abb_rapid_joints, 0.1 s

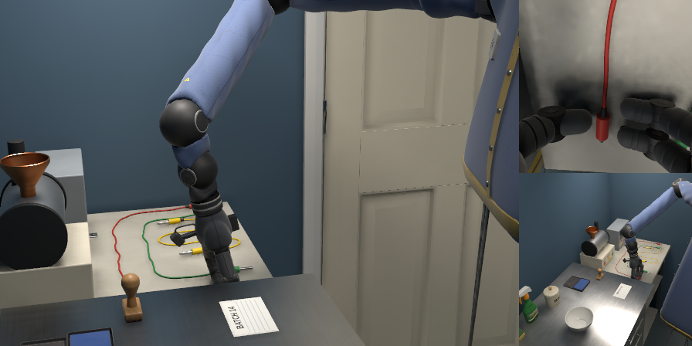R joints 89 44 -122 110 -67 -3 -132, 581 -298 6, -21 -5 -98, 26 -96 -1, 25, tips 0 -24 159, 15 23 160, -15 23 160. Torso joints 848. Base. Camera 486 1128 710, 2 -95 -31, -100 -2 -1
MoveAbsJ [88.6,44.4,-122.2,109.9,-66.8,-2.7,-131.7], vmax, fine, tool0;
g_MoveTo 24.6;
Set_thumb [0.0,-24.3,158.8];
Set_index [15.2,22.8,159.7];
Set_middle [-15.2,22.9,159.9];
Set_torso [848.1];
Set_base [0.0,0.0,0.0];

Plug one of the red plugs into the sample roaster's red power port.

MoveAbsJ [88.6,44.3,-122.6,109.8,-66.2,-2.9,-131.7], vmax, fine, tool0;
Set_thumb [0.0,-24.2,158.8];
Set_middle [-15.2,22.8,159.7];
Set_base [0.0,0.1,0.0];
